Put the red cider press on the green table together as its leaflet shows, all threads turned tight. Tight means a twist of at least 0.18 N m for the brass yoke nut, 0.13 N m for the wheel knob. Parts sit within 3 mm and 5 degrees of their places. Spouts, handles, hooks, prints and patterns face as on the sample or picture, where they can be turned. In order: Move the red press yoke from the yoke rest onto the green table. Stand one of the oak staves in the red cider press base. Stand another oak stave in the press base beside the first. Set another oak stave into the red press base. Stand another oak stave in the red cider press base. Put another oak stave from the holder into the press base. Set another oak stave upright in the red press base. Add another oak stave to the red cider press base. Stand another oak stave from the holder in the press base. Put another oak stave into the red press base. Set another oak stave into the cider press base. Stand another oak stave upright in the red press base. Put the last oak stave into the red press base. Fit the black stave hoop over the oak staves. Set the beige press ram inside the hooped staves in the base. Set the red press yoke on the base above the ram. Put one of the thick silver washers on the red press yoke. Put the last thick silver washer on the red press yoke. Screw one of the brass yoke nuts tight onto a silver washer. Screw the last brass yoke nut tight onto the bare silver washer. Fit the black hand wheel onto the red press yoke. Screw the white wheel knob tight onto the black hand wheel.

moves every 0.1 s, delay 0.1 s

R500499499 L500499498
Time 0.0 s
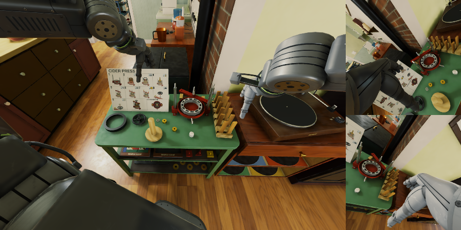C549 R554569319500600500540500592081t513490603i518589604m503590605r489590602l476588586e598506247 L475560351500600500461500408081t513510603i518411604m503410605r489410602l476412586e399510293 E523549

B502503504
B509511514
L499500500 B518522527
R497501503 B525532539
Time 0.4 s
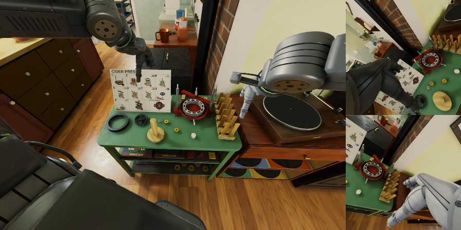C548 R553569320500600501540500592081t513490603i518589604m503590605r489590602l476588586e598506247 L475559352500600501461500408081t513510603i518411604m503410605r489410602l476412586e400510294 E523549

B531540549
B535546556
B537549560
B536549560
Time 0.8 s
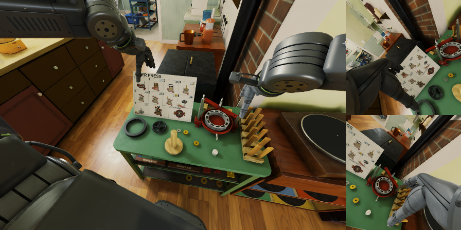C549 R554569319500600500540500592081t513490603i518589604m503590605r489590602l476588586e600506241 L475560352500600500461500408081t513510603i518411604m503410605r489410602l476412586e402510291 E523549

B534546556
B530540549
B525532540
B517522529
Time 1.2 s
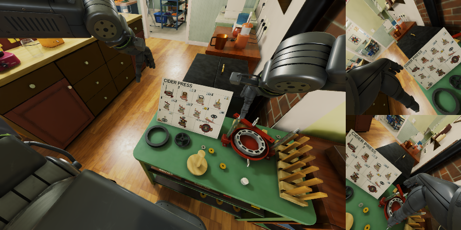C549 R554569318500600500540500592081t513490603i518589604m503590605r489590602l476588586e601505242 L475561351500600500461500408081t513510603i518411604m503411605r489410602l476412586e402510291 E523549

B509512515
hold
hold
hold
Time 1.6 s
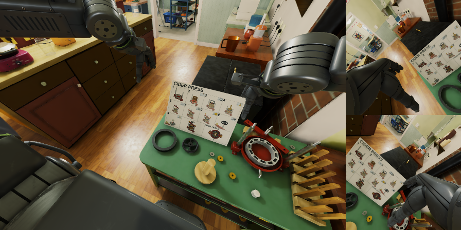C549 R554569318500600500540500592081t513490603i518589604m503590605r489590602l476588586e599505245 L475560350500600500461500408081t513510603i518411604m503410605r489410602l476412586e400509292 E523549

hold
hold
hold
hold
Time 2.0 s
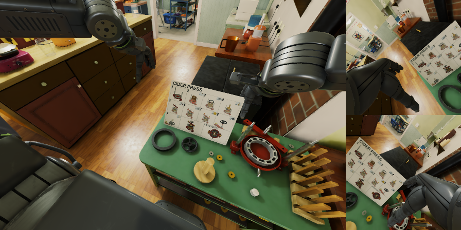C549 R554569319500600500540500592081t513490603i518589604m503590605r489590602l476588586e598506247 L475560351500600500461500408081t513510603i518411604m503410605r489410602l476412586e400510292 E523549

hold
hold
hold
hold
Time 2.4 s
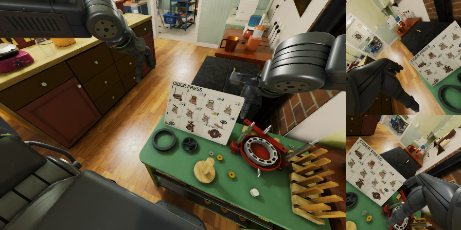C549 R554569319500600500540500592081t513490603i518589604m503590605r489590602l476588586e598506247 L475560351500600500461500408081t513510603i518411604m503410605r489410602l476412586e399510293 E523549

E497500
E479502
E449504
E419507
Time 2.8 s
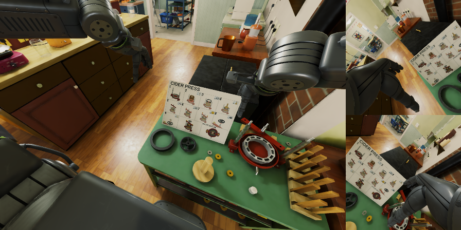C549 R550569321500600500536500593081t513490603i518589604m503590605r489590602l476588586e598505251 L469560350500600500465500406081t513510603i518411604m503411605r489410602l476412586e397510288 E520549

E404508
E411508
E438505
hold
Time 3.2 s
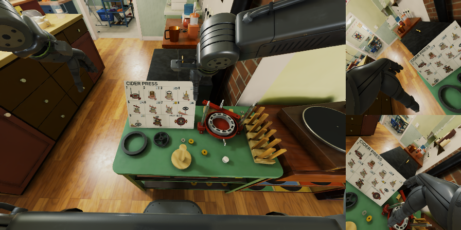C551 R513568335500600500499500600081t513490603i518589604m503590605r489590602l476588586e583505287 L427560332500600500502500400081t513510603i518411604m503410605r489410602l476412586e382509248 E499551

hold
hold
hold
hold
hold
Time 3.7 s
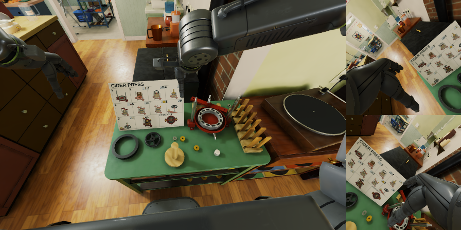C551 R505568336500600500491500600081t513490603i518589604m503590605r489590602l476588586e578505293 L420559326500600500509500400081t513510603i518411604m503411605r489410602l476412586e381509239 E494552

hold
R500498503500500501500
R498494515501502505500e503511507
R497488534502504510500e508523514
R502483559503509516500e513539521
R518483582504515519500e518553524
